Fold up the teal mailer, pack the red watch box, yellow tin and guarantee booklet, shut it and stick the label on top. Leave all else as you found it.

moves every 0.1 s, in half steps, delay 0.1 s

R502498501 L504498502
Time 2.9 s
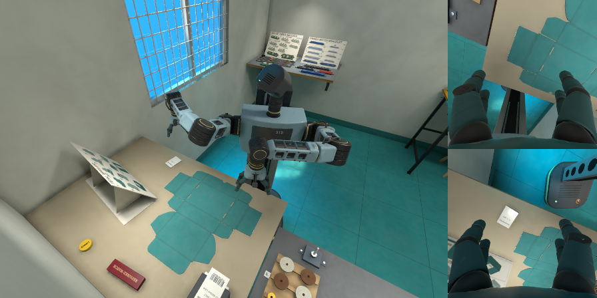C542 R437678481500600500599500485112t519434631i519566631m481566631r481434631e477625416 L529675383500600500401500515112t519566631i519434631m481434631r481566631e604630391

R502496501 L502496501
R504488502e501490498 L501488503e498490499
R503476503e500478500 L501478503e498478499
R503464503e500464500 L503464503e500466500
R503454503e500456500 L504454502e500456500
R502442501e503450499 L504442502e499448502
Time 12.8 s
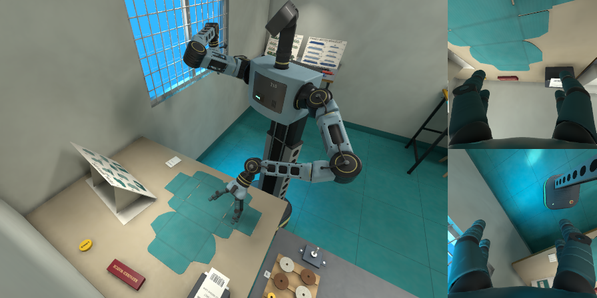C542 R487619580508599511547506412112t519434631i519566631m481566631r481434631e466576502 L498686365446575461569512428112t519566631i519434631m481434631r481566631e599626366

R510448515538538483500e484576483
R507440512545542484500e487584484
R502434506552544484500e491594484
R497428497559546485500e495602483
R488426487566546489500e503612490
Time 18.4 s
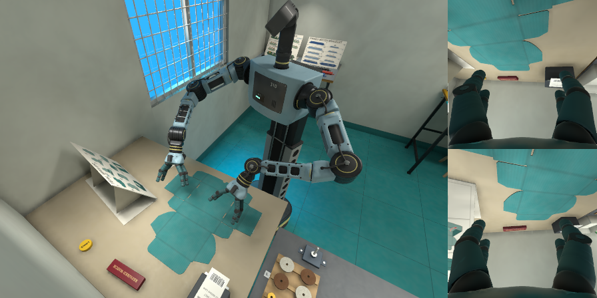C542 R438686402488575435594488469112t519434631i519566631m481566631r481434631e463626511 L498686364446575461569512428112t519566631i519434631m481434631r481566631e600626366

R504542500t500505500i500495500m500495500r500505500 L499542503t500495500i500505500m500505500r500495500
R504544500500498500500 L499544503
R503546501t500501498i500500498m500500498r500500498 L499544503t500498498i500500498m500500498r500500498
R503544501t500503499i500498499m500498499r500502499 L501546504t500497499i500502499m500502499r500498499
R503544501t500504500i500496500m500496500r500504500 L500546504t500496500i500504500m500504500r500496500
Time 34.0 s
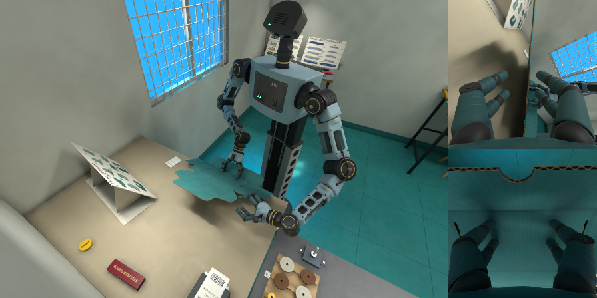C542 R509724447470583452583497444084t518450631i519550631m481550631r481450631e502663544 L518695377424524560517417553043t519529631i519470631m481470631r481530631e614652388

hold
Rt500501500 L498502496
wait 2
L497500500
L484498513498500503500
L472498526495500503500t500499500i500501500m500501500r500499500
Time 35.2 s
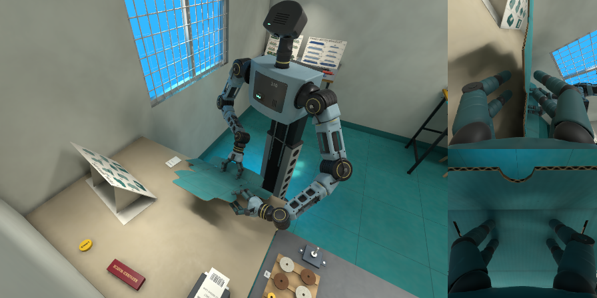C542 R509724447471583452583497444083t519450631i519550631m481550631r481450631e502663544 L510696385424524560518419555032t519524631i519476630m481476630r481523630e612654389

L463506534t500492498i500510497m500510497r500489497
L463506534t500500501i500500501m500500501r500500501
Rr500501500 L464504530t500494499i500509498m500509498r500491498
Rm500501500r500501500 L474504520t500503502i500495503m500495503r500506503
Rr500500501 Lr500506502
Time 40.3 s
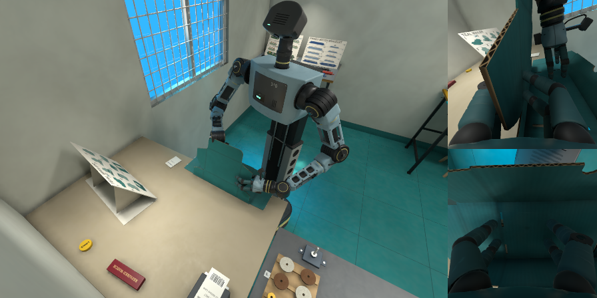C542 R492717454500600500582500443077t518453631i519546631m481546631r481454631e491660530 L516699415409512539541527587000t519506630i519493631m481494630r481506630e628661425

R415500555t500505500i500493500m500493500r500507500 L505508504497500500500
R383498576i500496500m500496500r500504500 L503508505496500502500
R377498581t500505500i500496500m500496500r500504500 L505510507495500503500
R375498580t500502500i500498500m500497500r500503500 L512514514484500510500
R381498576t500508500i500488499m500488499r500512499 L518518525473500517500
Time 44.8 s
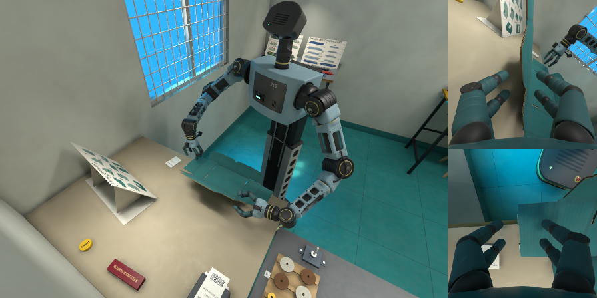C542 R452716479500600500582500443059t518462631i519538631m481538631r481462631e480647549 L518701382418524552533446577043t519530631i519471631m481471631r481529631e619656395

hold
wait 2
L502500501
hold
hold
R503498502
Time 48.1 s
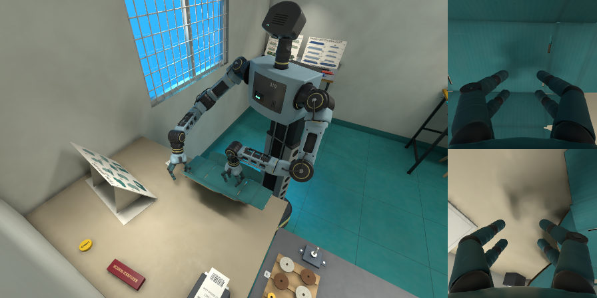C542 R438714435499593464590517540053t518466631i519534631m481534631r481466631e474647521 L511716426501600500584499445044t519530631i519470631m481470631r481530631e579655390

R526506541501506498500 L503554500
R534488553504514498500 L503532502
R539480554508520496500 L503514502
R543480549509526495500 L504514501500500500500
R547480540511532493500m500506501 Li500498501
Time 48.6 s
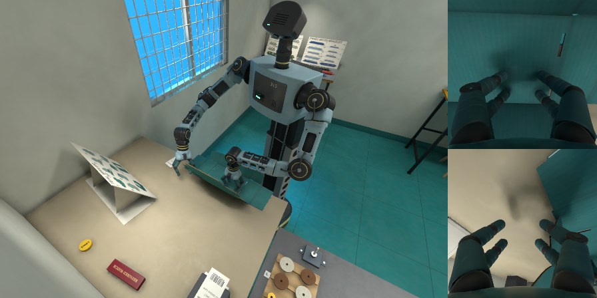C542 R444713443497594467593515533053t518466631i519534631m481530630r481466631e475648530 L511724426500600499583500445043t519530631i519472630m481471631r481530631e578656392

R556480529512536492500m500507501 Lm500498501r500500501
R561480520515538491500 Lt500499501i500497501
R565484505514540488500m500507500
R563486491514542488500m500506500 Li500496501
R560492476513542487500 Lm500497501
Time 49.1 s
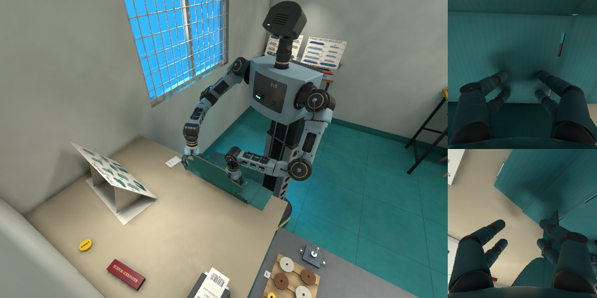C542 R456710449495597476600507506053t518466631i519534631m481534631r481466631e477650536 L511724426500600499583499444043t519530631i519471631m481471631r481530631e578657392

R557500466511542486500
R552512460511540486500
R548524459510538485500 Li500495502
R538532461508536486500
R530536465507532488500 Lm500497501
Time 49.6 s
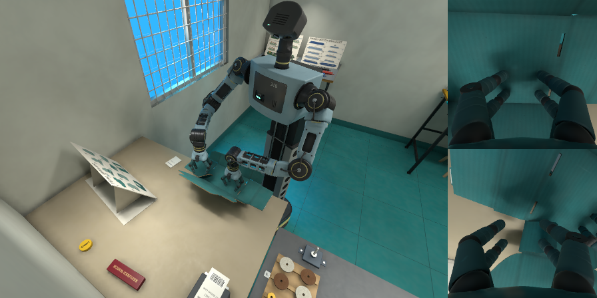C542 R468712441500599486597497475053t518466631i519534631m481536631r481466631e481654525 L511724426500600499583499444043t519530631i519471631m481471631r481530631e578657392

R522538469506528489500 L504514501i500495501
R514532473503524492500m500501500
R509504489500512497500m500500501 Li500495501
R503470505499498502500m500499500 Li500494501r500502501
R502444517
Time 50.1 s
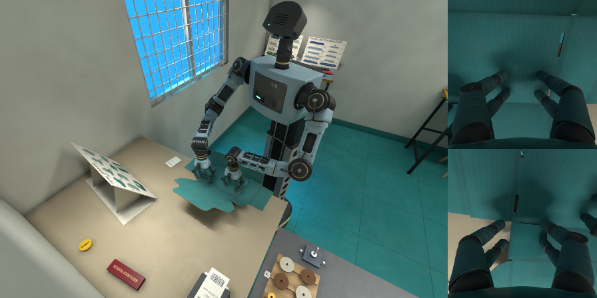C542 R472717436504599488591492459053t518466631i519534631m481537631r481466631e485657517 L511724426500600500583500444043t519530631i519471631m481470631r481529631e578657392

R503432518499494502500m500498500 Lm500497501
R506426518 Lm500497500r500502500
R508428516m500498500 Lr500503500
R506448512m500499500 Lt499501501m500496500
hold
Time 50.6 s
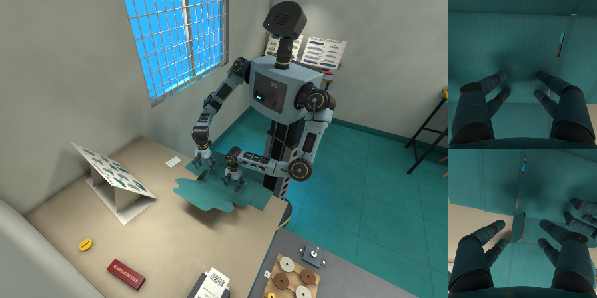C542 R473702440503599488592493461053t518466631i519534631m481535631r481466631e482655522 L511724426500600500583500444043t519529631i519471631m481470631r481529631e578657392

hold
Li500494500m500498500
Lt500501500
Lm500499500
Li500495501m500499501
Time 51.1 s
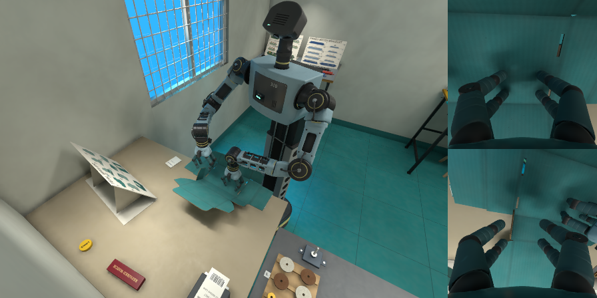C542 R473700440503599488592492462053t518466631i519534631m481535631r481466631e482654522 L511724426501600500583499444045t518530631i519469631m481469631r481531631e578657392

hold
Lt500501501m500500501
R498500499 Lr500500501
hold
Li500496501
Li500497501
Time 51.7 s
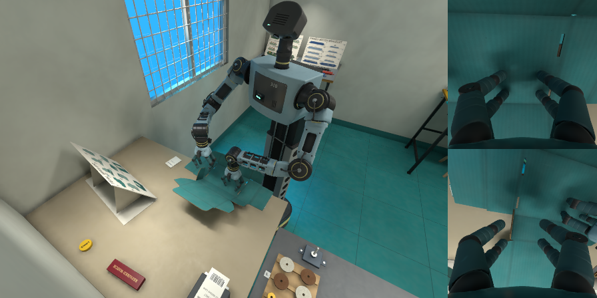C542 R473700440503599488592492462053t518466631i519534631m481535631r481466631e481654522 L511724426500600500583499444045t518530631i519468631m481469631r481531631e578657392

Lt500502500m500501500r500499500
R505500519503510502500
R512500553505530507500 Li500498501
R517500591505552509500
R522498617504568511500e533512606 Lt501501501r500498500
R524496634501572508500e541504625
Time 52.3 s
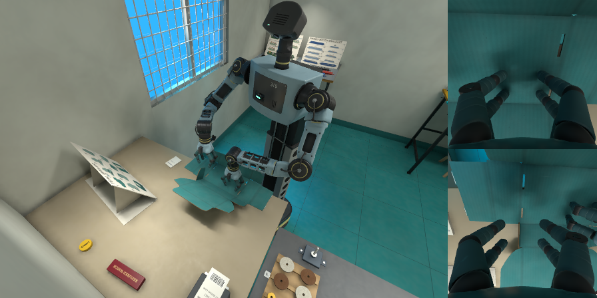C542 R475700450497599490582497443053t518466631i519534631m481535631r481466631e483656529 L511724426500600500583500444045t518530631i519469631m481469631r481531631e578657392

R526492641498570503500 Li500498501
R523490641494570495500 Lm500501500r500497500
R522486640494572485500 Li500499501
R519492630496578479500
R518502619499582476500e547434609
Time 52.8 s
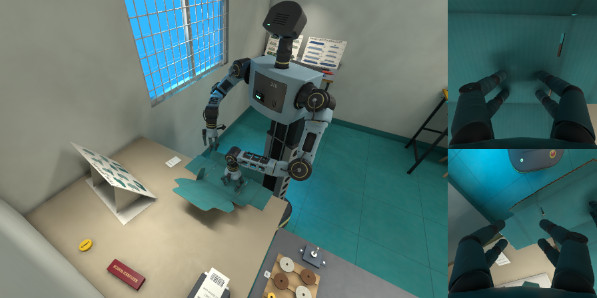C542 R480698481494599489540493409053t518466631i519534631m481535631r481466631e492651559 L511724426501600500583500444045t519530631i519469631m481470631r481531631e578656392

R514528598502574478500 Lm500501500
R509562569504554482500 Li500499501r500498500
R506584541503532490500
R502588517502516497500 Lm500501500
R495568496
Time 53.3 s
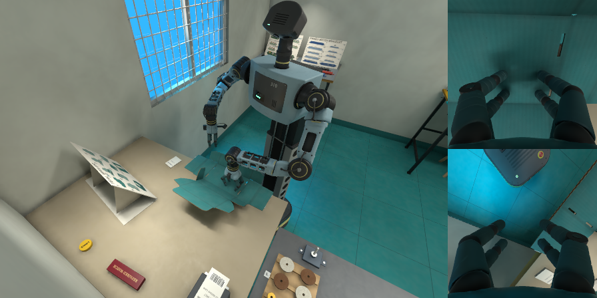C542 R482709498503599490496490401053t518466631i519534631m481535631r481466631e502642575 L511724426501600500583500444045t519531631i519469631m481470631r481530631e578656392

R483540476502500501500 Li500500501
R471512459503496500500
R467492448 Lt501500500
R470480441503494500500 Lt500500499i500500501
R480476435503492500500 Li500501500m500499500
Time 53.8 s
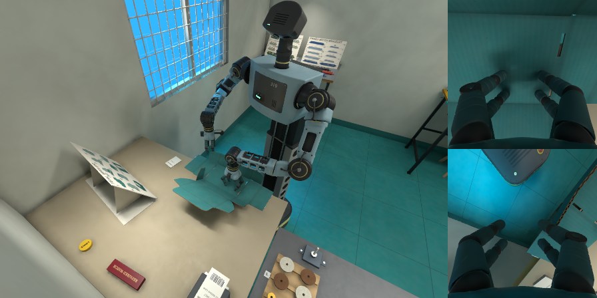C542 R477715492504600492496492400050t518466631i519532631m481535631r481466631e502649568 L510724426500600500583500444045t519531631i519469631m481471631r481530631e578656392

R494476434503490500500
R511478435504488501500i500504500
R529482444504488501500
R549488457506488499500i500504500 Lt500500501r500499500
R561498469504488498500
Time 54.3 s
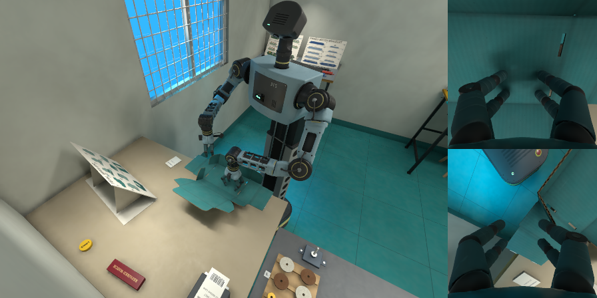C542 R478710479504600495505495400051t518466631i519533631m481535631r481466631e497656555 L511724426500600500583500444045t519530630i519469631m481470631r481530631e578656392

R566510478506486499500i500503500
R563522481506486499500 Lt500500501
R558530482504488501500
R551532484503490500500
R544534489503492500500 Lr500500501
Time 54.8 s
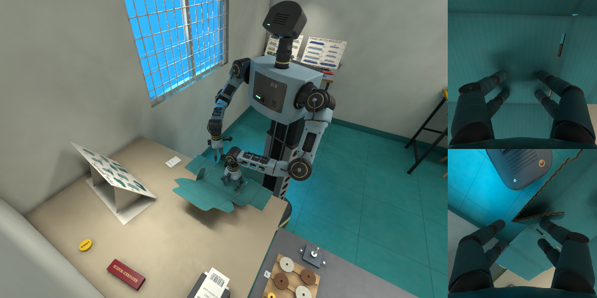C542 R491714474504600499514499401053t518466631i519535631m481535631r481466631e499660550 L511724426500600500583500444045t519530631i519469631m481470631r481529631e578656392

R529516492i500501501 Lt500500501
R507488495i500500501 Li500502501
R489458494
R485438490498502499500i500499500 Lr500501500
R486428486i500498500
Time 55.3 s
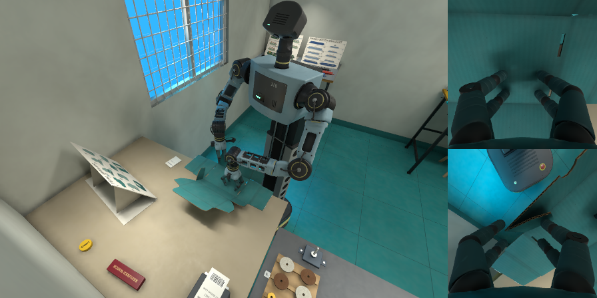C542 R494713472505600500517499401055t518466631i519536632m481535631r481466631e501661548 L511724426501600500583499444045t519530631i519469631m481470631r481529631e578656392

R488426486 Li500502500
R492438488
R496464492
hold
Lt500499500r500501500
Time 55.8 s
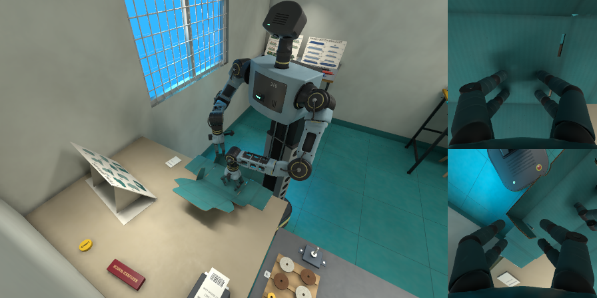C542 R492700470505600500516499401053t518466631i519535632m481535631r481466631e497661544 L510724426501600500583499444045t519530631i519470631m481470631r481529631e578656392

hold
R502500501
Li500503500
Lm500501500
R504502501499498504500
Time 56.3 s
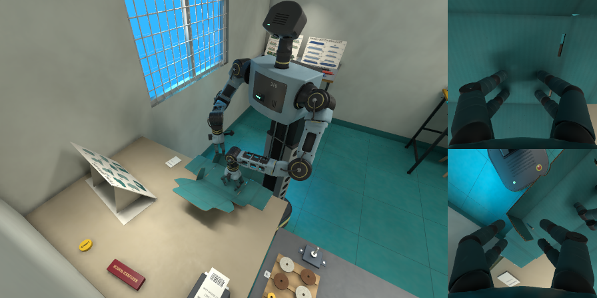C542 R492700470505600500516499401053t518466631i519535632m481535631r481466631e497661544 L510724426500600500583500444045t519530631i519470631m481470631r481530631e578656392

R524506509497488520500e514498521 Lr500502500
R549512519489476540500e518492545
R565518531484466556500e520482567
R564522541479460565500 Lr500501501
R540526555471462569500
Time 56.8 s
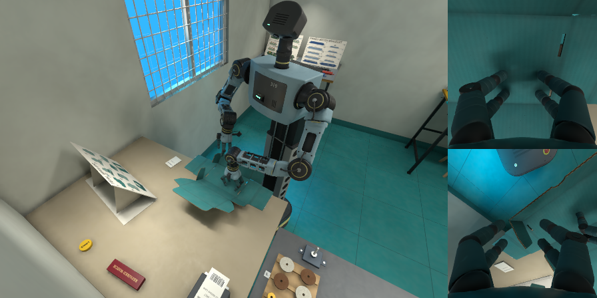C542 R499702473481598493531499405053t518466631i519535632m481535631r481466631e500660550 L510724426500600500583500444045t519530631i519470631m481470631r481530631e578656392

R512532566462464567500
R472542580451466561500
R443552588446468552500
R425564588449466541500
R419574586457466535500
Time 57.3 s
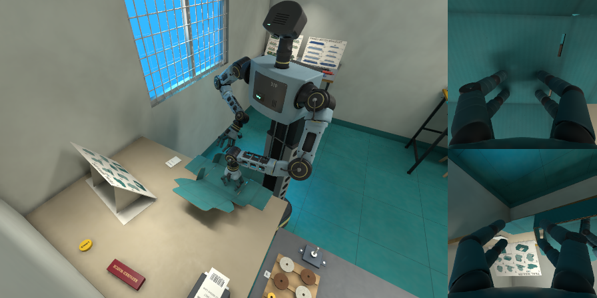C542 R496711489445570455555491417053t518466631i519535632m481534631r481466631e498642574 L510724426500600500583499444045t519530631i519470631m481470631r481530631e578656392

R418588578468464534500
R418596568478466534500
R415600545487468536500e503550467 Lt500498500i500504500m500499500r500501500
R414594518491472534500
R420568482496480525500
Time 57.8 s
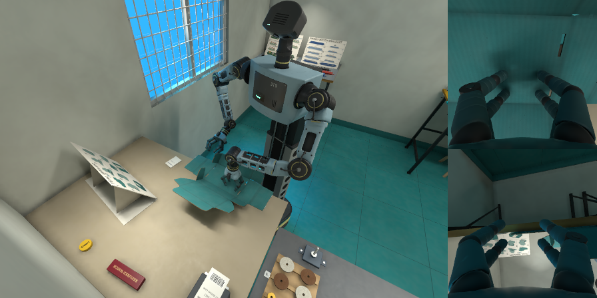C542 R477730503445543428577493437053t518466631i519535632m481534631r481466631e495637576 L510724426500600499583499444045t519530631i519470631m481470631r481530631e578656392

R429538454500490516500
R444514442502496507500
R453502440
R461494443503500500500
R464486449
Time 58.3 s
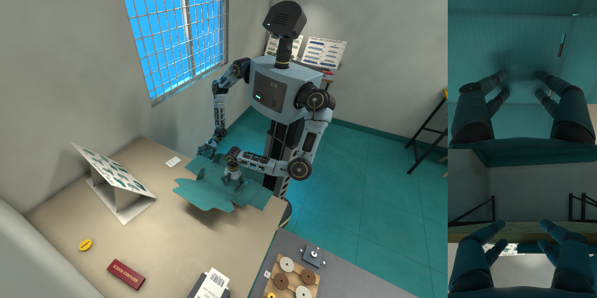C542 R463737493447537424582500443053t518466631i519535632m481534631r481466631e494647566 L510724426500600500583499444045t519530631i519470631m481470631r481530631e578656392

R476466466505500497500
R487446484508500496500
R499428494512500492500 Lm500499501r500500501
R505418494516500490500
R514414488521500486500
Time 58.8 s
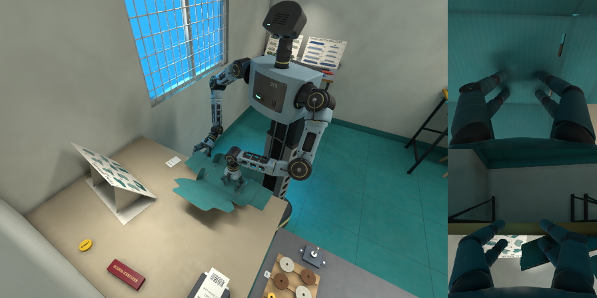C542 R459728488448543426582500442053t518466631i519535632m481535631r481466631e491641569 L510724426500600500583499444045t519530631i519470631m481470631r481530631e578656392

R520414485525500482500m500499500 Lt500497500
R526420480530500478500
R530426475533500475500
R531436468537500473500
R529446464537500473500
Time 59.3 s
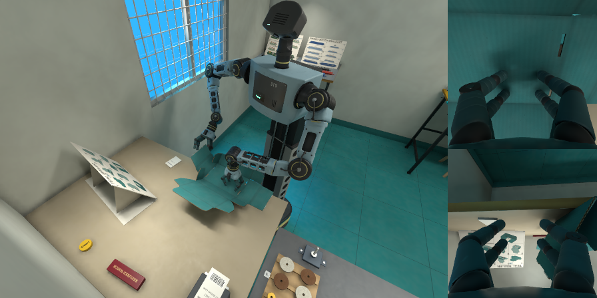C542 R464710485456565438581500442053t518466631i519535632m481533631r481466631e484625575 L510724426500600499583499444045t519530631i519470631m481470631r481530631e578656392

R527454460538498471500 Lm500498500
R525458459540498473500 Lr500500499
R526462452540498473500m500501499
R528468446540500473500 Li500505501
R527470440540500473500
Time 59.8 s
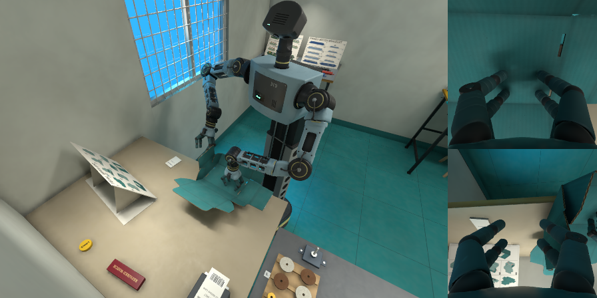C542 R469701476471587460582500442053t518466631i519535632m481533631r481466631e478624570 L511724426500600500583500444045t519530631i519470631m481470631r481530631e578656392

R525472443537500473500m500501500
R518480458528498481500i500499499 Li500505500m500499500r500500501
Lm500501500
hold
hold
